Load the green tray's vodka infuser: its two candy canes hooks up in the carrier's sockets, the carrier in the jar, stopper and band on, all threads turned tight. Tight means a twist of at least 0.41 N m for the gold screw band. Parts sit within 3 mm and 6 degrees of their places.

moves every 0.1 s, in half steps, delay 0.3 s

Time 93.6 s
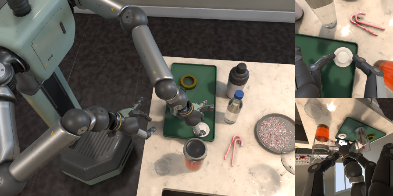C559 R486736362566571526463500593024t500479644i523600632m500521646r477600632e381711308 L538779379547588498494501400044t500532645i523397629m500470647r477398629e474689444

L497508505
L495510505
L495508505
L497508505e500524498
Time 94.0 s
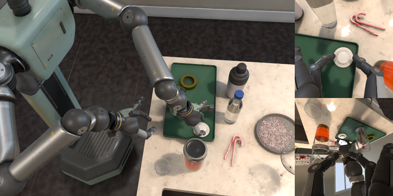C559 R486736362566571526463500593024t500479644i523600632m500521646r477600632e381711308 L538780379547588498494501400044t500532645i523397629m500470647r477398629e474690444

L498508507
L498510507
L499508504
L497510503
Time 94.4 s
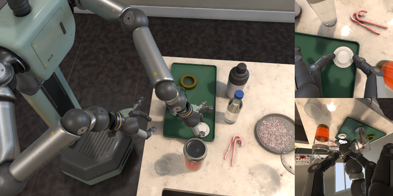C559 R486737362566571526464500593024t500479644i523600632m500521646r477600632e381711308 L537782379547588498494501400044t500532645i523397629m500470647r477398629e474691444

L497508503
L499508504
L499508504
L499508502e495524495
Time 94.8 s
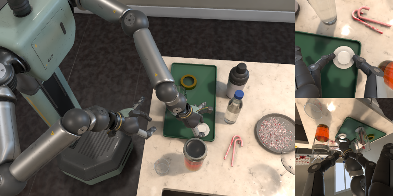C559 R486736362566571526463500593024t500479644i523600632m500521646r477600632e381711308 L537785380547588498494501400044t500532645i523397629m500470647r477398629e474694444

L497498505e497504495
Re504502501 Le497496495
L499498502
hold
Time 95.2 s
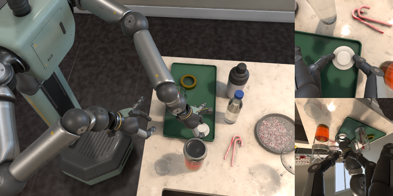C559 R486736362566571526463500593024t500479644i523600632m500521646r477600632e381710308 L537786380547588498494501400044t500532645i523397629m500470647r477398629e474695444

hold
hold
L499496504
L499494504
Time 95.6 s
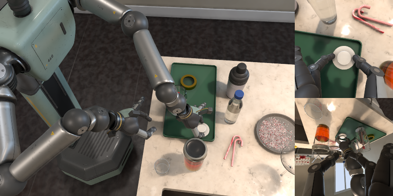C559 R486736362566571526464500593024t500479644i523600632m500521646r477600632e381711308 L537786380547588498494501400045t500532645i523397629m500469647r477398629e474694444

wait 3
Lt500496500m500504500
Lt500496499i500501501m500507498
Lt500485496i500505504m500523493r500504504
Lt500498500i500500501m500501500r500499500
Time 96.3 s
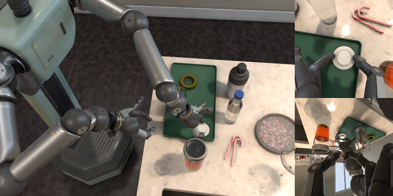C559 R486736362566571526463500593024t500479644i523600632m500521646r477600632e381711308 L537785380547588498494501400044t500532645i523397629m500470647r477398629e474694445

Li500499499m500496502
L497500503t500501501m500495502
L497504505
L497506505m500499500
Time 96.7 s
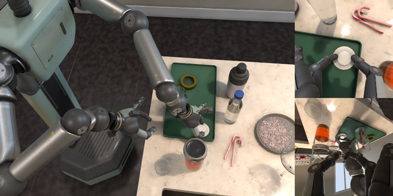C559 R486736362566571526463500593024t500479644i523600632m500521646r477600632e381711308 L537785380547588498494501400036t500528645i523399630m500475646r477398630e474694445

L499498504
hold
hold
hold
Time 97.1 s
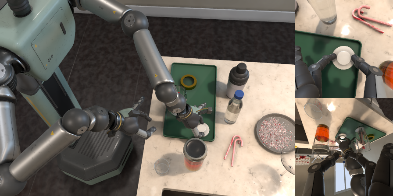C559 R486736362566571526463500593024t500479644i523600632m500521646r477600632e381711308 L537785380547588498494501400038t500529645i523398629m500473647r477398630e474694445

hold
Lm500501500
Lt500499500m500502500
Lt500495500m500505500
Lm500506500
L497498505t500498500m500501500
Lt500496499i500501501m500508498
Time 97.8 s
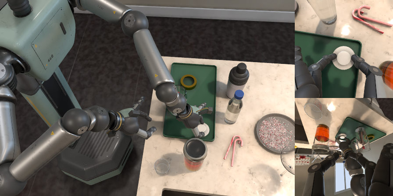C559 R486736362566571526463500593024t500479644i523600632m500521646r477600632e381711308 L537785380547588498494501400037t500528645i523398629m500474647r477398630e474694444

Lt500491497i500504504m500515495r500503502
Lt500487495i500506505m500521492r500506505
Lt500487496i500506505r500508506
Lt500489497i500506505m500516495r500506504
Lt500494499i500506505m500509498r500504503
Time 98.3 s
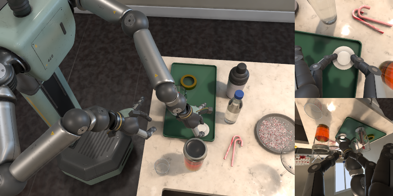C559 R486736362566571526463500593024t500479644i523600632m500521646r477600632e381711308 L537785380547588498494501400032t500526645i523401632m500477647r477403634e474694445

Li500507505
Li500504503
L499494502m500510497
L499488502i500501501r500499499
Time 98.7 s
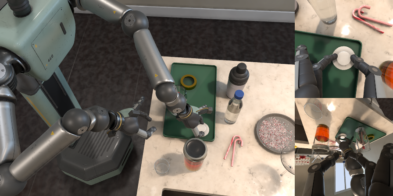C559 R486736362566571526463500593024t500479644i523600632m500521646r477600632e381711308 L537785380547588498494501400032t500526645i523408638m500476647r477412641e474694445

L497466505500502500500e503496503
L497442505500506500500
L498418507500514500500
L498398507500522500500t500492498m500512497
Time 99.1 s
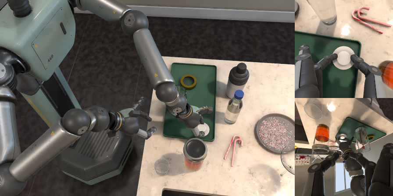C559 R486736362566571526463499593024t500479644i523600632m500521646r477600632e381711308 L537782379547588498493501400033t500527645i523410639m500476647r477413641e475693445

L497388505500528500500t500490498m500514496
L498388507500530500500t500489497m500516495r500497498
L489394515500530502500t500488496m500518494e506426548
L480398528500532502500t500487496m500520493
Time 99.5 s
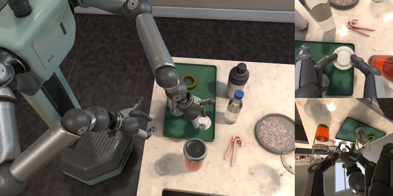C559 R486736362566571526463500593024t500479644i523600632m500521646r477600632e381711308 L537762380547588491478501402032t500526645i523410640m500476647r477414642e479679454

L467412548500534500500t500486496m500521493
L455432565498534500500t500487496
L444454580498534500500
L438472588500532502500
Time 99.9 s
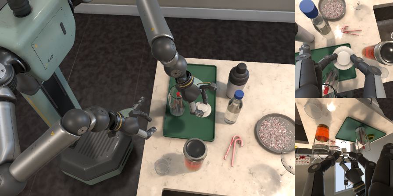C559 R486736362566571526463499593024t500479644i523600632m500521646r477600632e381711308 L533741385543588480455501411031t500526645i523410640m500476647r477414642e481663470

L436488588500532502500
L434496589500532500500
L434500589500532500500
L435502586502534501500
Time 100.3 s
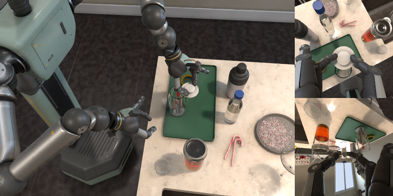C559 R486736362566571526463500593024t500479644i523600632m500521646r477600632e381711308 L520734402536588470434501424031t500526645i523410640m500476647r477414642e484657497

L455510559502536501500e489514579
L481518523500536502500
L498518499500526502500
L505514488500512502500
